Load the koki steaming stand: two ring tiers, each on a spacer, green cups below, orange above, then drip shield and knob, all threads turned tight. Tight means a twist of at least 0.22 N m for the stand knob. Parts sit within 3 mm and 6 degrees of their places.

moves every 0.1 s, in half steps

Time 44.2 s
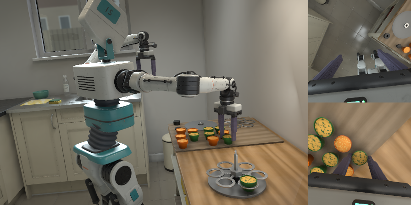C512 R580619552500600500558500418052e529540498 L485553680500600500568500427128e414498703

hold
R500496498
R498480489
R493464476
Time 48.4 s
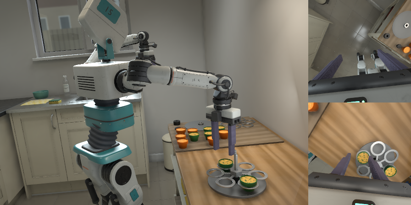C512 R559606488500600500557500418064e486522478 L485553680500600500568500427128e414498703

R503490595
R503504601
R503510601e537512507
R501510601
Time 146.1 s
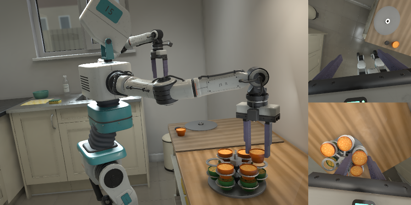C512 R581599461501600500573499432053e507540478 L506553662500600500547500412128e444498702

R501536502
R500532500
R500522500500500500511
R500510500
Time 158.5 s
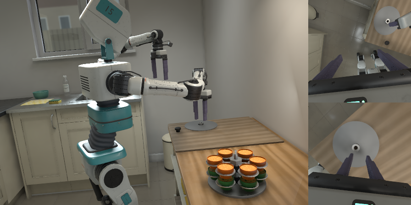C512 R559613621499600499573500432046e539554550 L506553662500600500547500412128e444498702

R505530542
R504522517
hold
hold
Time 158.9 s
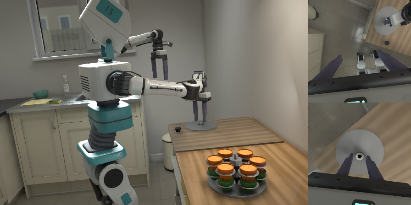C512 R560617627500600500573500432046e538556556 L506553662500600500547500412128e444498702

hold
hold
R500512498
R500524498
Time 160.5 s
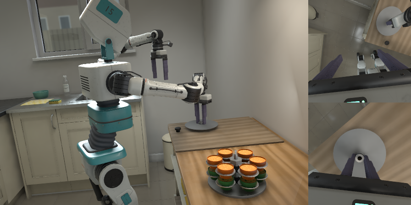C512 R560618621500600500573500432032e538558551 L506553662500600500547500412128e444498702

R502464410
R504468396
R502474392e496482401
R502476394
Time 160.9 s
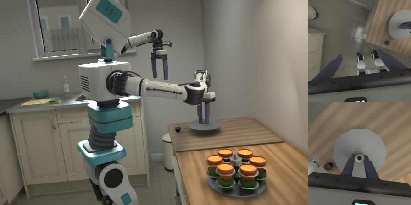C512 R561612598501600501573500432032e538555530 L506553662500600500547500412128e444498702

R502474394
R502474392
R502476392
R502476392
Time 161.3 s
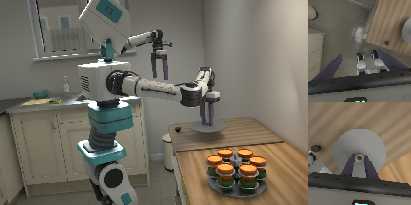C512 R561607575500600501574500432032e533552509 L506553662500600500547500412128e444498702

R502474394
R502474394
R502476394
R502476392
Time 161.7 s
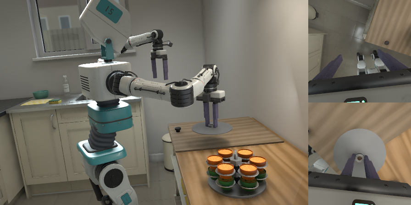C512 R561602552500600501574500432032e522547491 L506553662500600500547500412128e444498702

R504474394
R504474394
R504476394
R502476392
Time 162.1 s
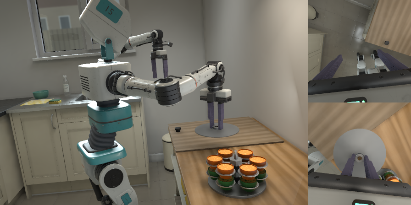C512 R562596528500600501574500432032e509541479 L506553662500600500547500412128e444498702

R502476392
R502474394
R504476394
R502480392
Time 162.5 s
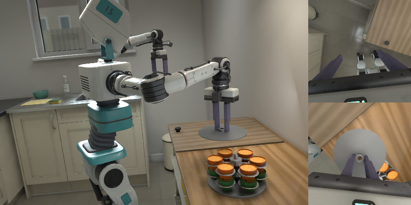C512 R562591505500600501574501432032e497536472 L506553662500600500547500412128e444498702

R502482392e465490484
R502486392e470496487
R504490392
R504496392
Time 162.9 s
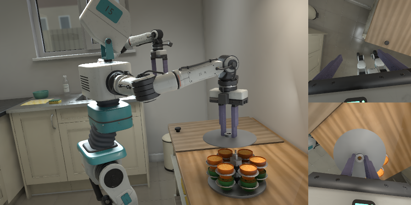C512 R563589481500600501574501432032e490534469 L506553662500600500547500412128e444498702

R503498398
R502498418
R501498443
R500498471
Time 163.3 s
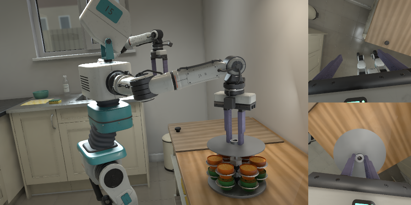C512 R563589466500600501573501432032e489533468 L506553662500600500547500412128e444498702

R500498492
hold
hold
R501512502
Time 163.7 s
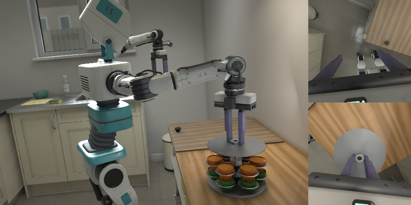C512 R563589465500600500573500432032e489533468 L506553662500600500547500412128e444498702

R501524502
R501532502
R500536500
R500530500
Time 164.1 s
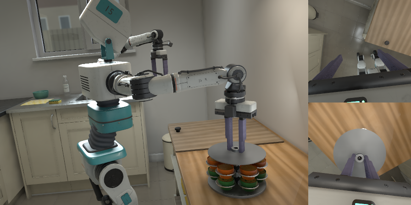C512 R563596465500600500573500432032e488533468 L506553662500600500547500412128e444498702

R500520500
hold
R500502500
hold
hold
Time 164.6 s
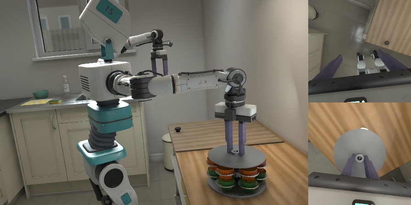C512 R563598465500600500573500432032e488533468 L506553662500600500547500412128e444498702

R500508500
R500516500500500500514
R500512500
R500504500
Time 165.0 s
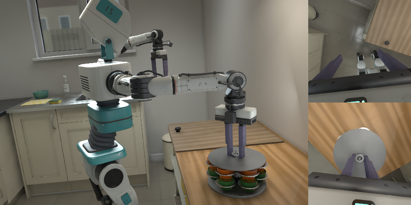C512 R563601465500600500573500432036e488533468 L506553662500600500547500412128e444498702

hold
hold
hold
R500496500
R500476500
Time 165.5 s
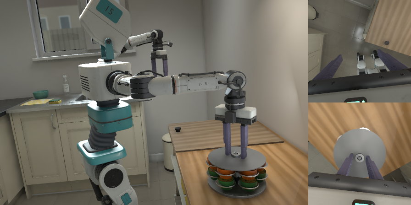C512 R563600465500600500574500432046e488533468 L506553662500600500547500412128e444498702

R499454506
R493444529
R485446556
R477470581e491504496
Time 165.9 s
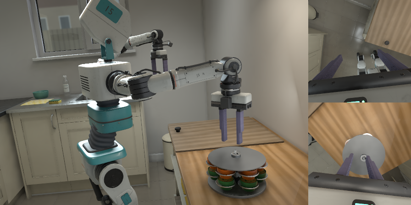C512 R561589473500600500573499432046e487533468 L506553662500600500547500412128e444498702

R474496597
R472512604
R470518604501500502503
R470520604
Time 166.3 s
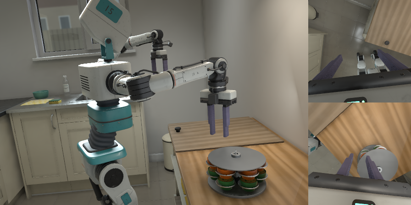C512 R555591496500600499573499432046e486533467 L506553662500600500547500412128e444498702

R472520604502500500500
R472520604
R472520604
R472518604
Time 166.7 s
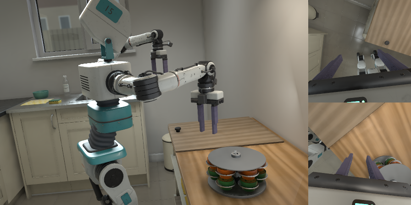C512 R549595518501600499573499432049e491534469 L506553662500600500547500412128e444498702

R472518604
R472518602
R472518602
R470518602
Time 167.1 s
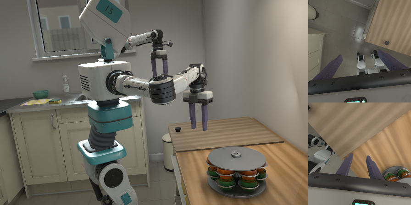C512 R543599541500600499573499432049e504539475 L506553662500600500547500412128e444498702

R470520602
R472520602
R472518602
R472518604e569528582
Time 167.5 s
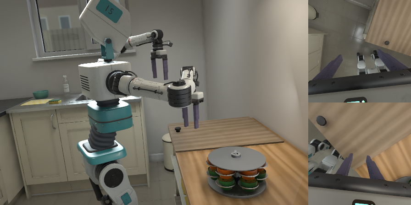C512 R537604563500600500573500432049e520546489 L506553662500600500547500412128e444498702

R472518602
R472518602
R472518602
R470518602
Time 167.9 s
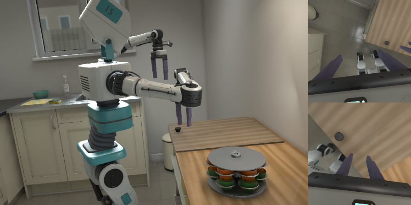C512 R531608586500600499573499432049e533552509 L506553662500600500547500412128e444498702

R472518602
R473522600
R474524593e513514593
R480530567
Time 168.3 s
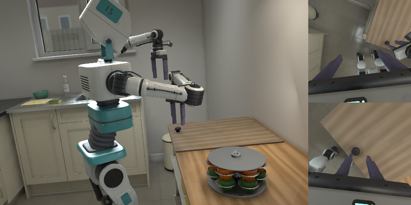C512 R526612607500600499573499432049e538557532 L506553662500600500547500412128e444498702

R491532541
R496522516
R499508504
hold
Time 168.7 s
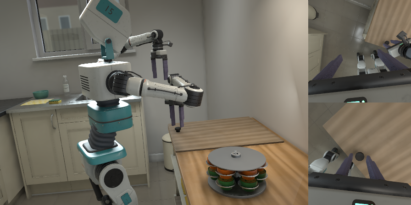C512 R525616610500600500573500432049e538559537 L506553662500600500547500412128e444498702

hold
hold
hold
R499516498
R499530496
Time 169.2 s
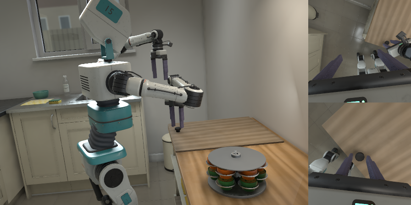C512 R524619610500600500573500432049e538560536 L506553662500600500547500412128e444498702

R500532498
R500526500
R500516500
hold
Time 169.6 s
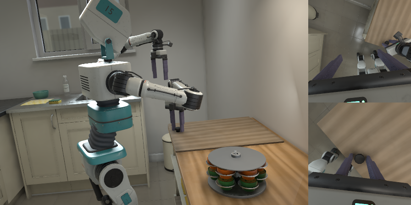C512 R525623609500600500573500432049e537562536 L506553662500600500547500412128e444498702

hold
R498500500500500500476
hold
R500500500
hold
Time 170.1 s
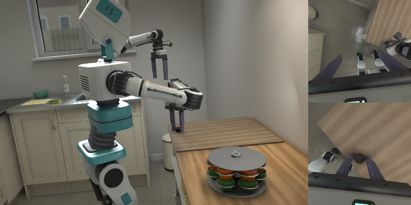C512 R525623609500600500573500432044e537562536 L506553662500600500547500412128e444498702

hold
hold
R500496498
R504484482500494500500
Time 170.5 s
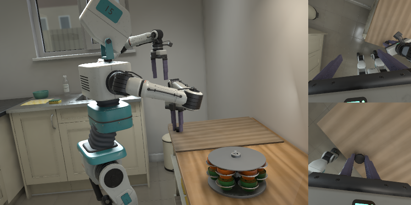C512 R525623609500600500573500432034e537562535 L506553662500600500547500412128e444498702

R511470463500486500500
R519466437500476500500
R524468413500468500500
R527474400498464500500
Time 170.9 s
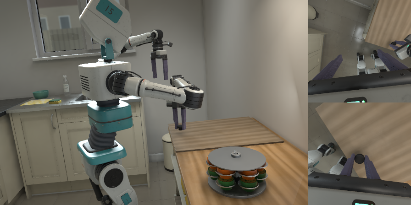C512 R528616596500600501584500446034e536558522 L506553662500600500547500412128e444498702

R528476396498464501500
R528478396498462501500
R528478398498462500500
R528478398498462500500
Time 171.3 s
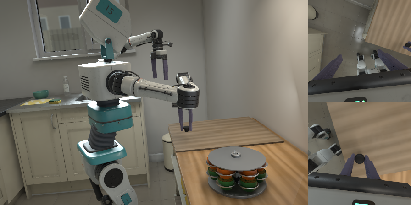C512 R534611574500600500596500471034e527551499 L506553662500600500547500412128e444498702

R530476398500462500500
R528478396500462500500
R528478396498462500500
R530478398498462500500
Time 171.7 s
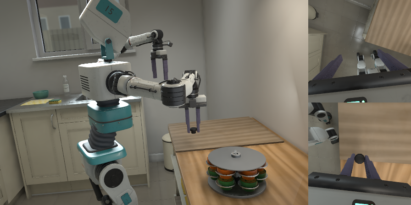C512 R539607554500600501600500495034e512543481 L506553662500600500547500412128e444498702

R530476398498462500500
R528478396498462500500
R528478396498460500500
R530478398500460500500e445482473
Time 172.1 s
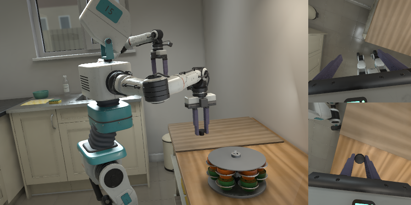C512 R545602531500600500597500524034e497536472 L506553662500600500547500412128e444498702

R530478398500462500500e452492479
R528476396498462500500
R528476396498460500500
R528478398498460500500
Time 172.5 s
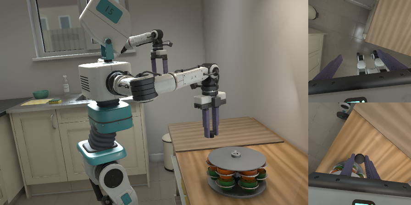C512 R552596506499600501584500554034e488534468 L506553662500600500547500412128e444498702

R530478398499462498500
R530478396499462498500
R528480396498462500500
R528482398498462500500
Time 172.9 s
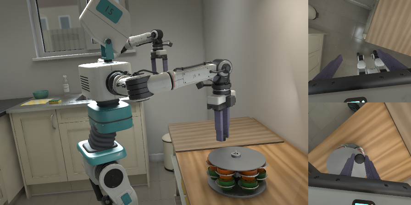C512 R558591483500600501566500575034e485533467 L506553662500600500547500412128e444498702

R528486404498464500500
R522492423498470500500
R517498446498478500500
R509498471499488498500
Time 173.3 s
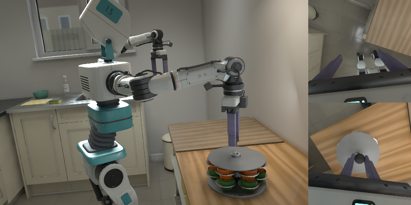C512 R562590467499600501550500587034e489534468 L506553662500600500547500412128e444498702

R504500491
hold
hold
R501516502
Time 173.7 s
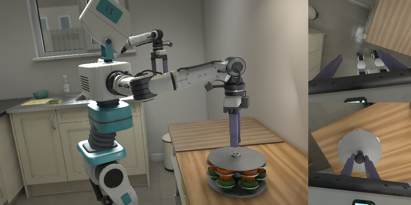C512 R563589465500600500547500588034e489533468 L506553662500600500547500412128e444498702

R503530503
R502532500
R500526500
R500516500
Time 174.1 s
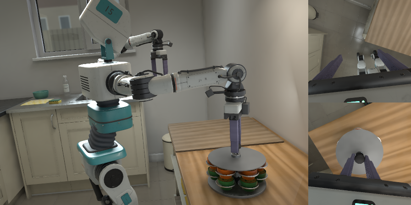C512 R563596465500600500547500588034e488533468 L506553662500600500547500412128e444498702

hold
R502502500
hold
R502502500500506500500
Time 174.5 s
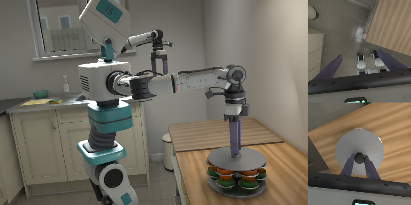C512 R563596465500600500547500588034e488533468 L506553662500600500547500412128e444498702

R502502500500544500500e504508499
R502502500500586500500
R502502500500604500500
R502502500500608500500
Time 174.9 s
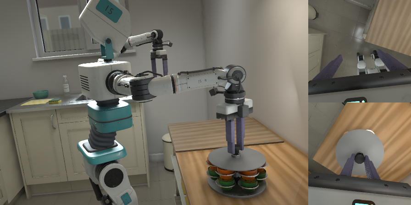C512 R563596465500600500589500545034e488534468 L506553662500600500547500412128e444498702

R504502501500608500500
R504502501500608500500
R504502501500608500500
R504502501500608500500
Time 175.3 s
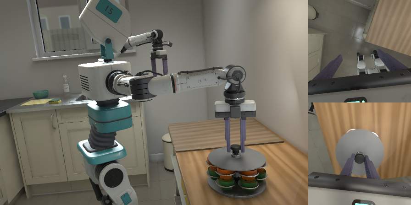C512 R563596465500600500594500466034e488534468 L506553662500600500547500412128e444498702

R504502501500608500500
R504502501502608500500e504508501
R504502501502608500500
R506502501500608500500
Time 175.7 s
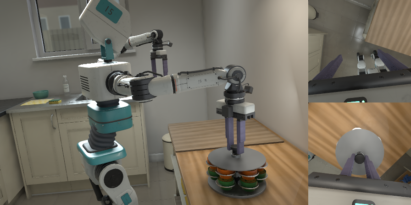C512 R563596465500600500541500409034e488534468 L506553662500600500547500412128e444498702

R506502501500608498500
R506502501500608498500
R506502501500608498500
R506502499500608498500
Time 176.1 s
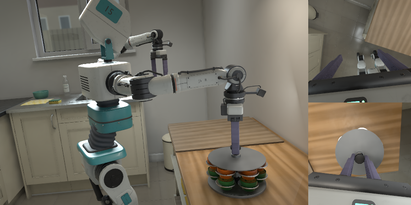C512 R563596465500600500463499407034e488534468 L506553662500600500547500412128e444498702

R506502499500608498500
R506502499500608498500
R504502499500608498500
R504502499500608498500e502506499
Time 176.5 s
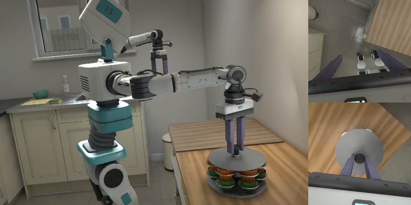C512 R563596465500600500407500462034e488533468 L506553662500600500547500412128e444498702

R504502499500608498500
R504502499500608498500
R504502499500608500500
R504502499500608500500
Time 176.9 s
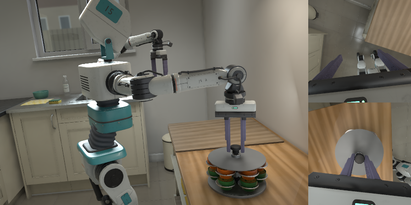C512 R563596465500600500409500541034e489534468 L506553662500600500547500412128e444498702

R504502499500608498500
R504502499500602500500
R502502499500564500500
R502502499499524498500
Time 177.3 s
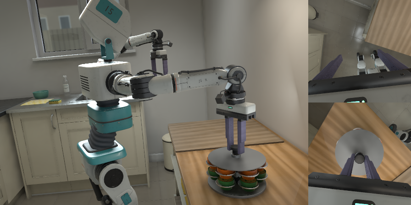C512 R563596465500600500446500584034e489533468 L506553662500600500547500412128e444498702

hold
hold
R502502499500500500511
hold
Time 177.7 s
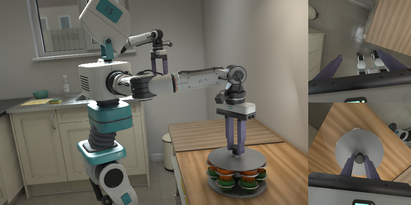C512 R563596465500600500447499585034e489533468 L506553662500600500547500412128e444498702

hold
hold
R502502500
hold
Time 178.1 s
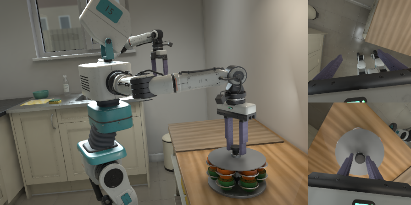C512 R564597465500600500447500585045e489533468 L506553662500600500547500412128e444498702

R500500500500492500500
R500500500500454500500
R500500500500416500500
R500500500500396500500
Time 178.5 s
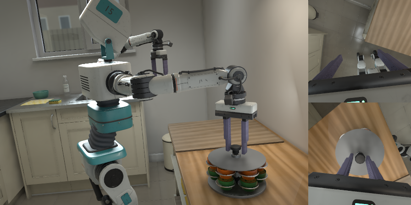C512 R564597465500600500417500555045e489533468 L506553662500600500547500412128e444498702

R500500500500392500500e498506500
R500500500500392500500
R500500500500394500500
R498500500500394500500
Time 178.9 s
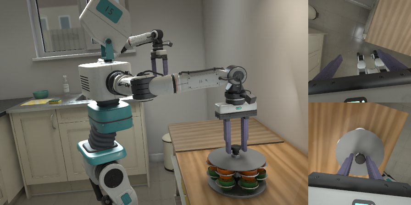C512 R564597465500600500402500478045e489534468 L506553662500600500547500412128e444498702

R500500500500392500500
R500500500500392500500
R500500500500392500500
R500500500500394500500
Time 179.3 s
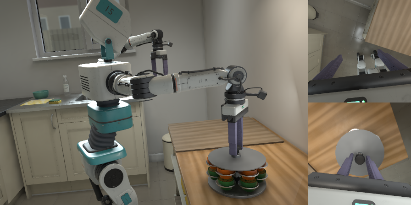C512 R564597465500600500449500414045e489533468 L506553662500600500547500412128e444498702

R500500500500394500500e498506500
R500500500500392500500
R500500500500392500500
R500500500498392500500
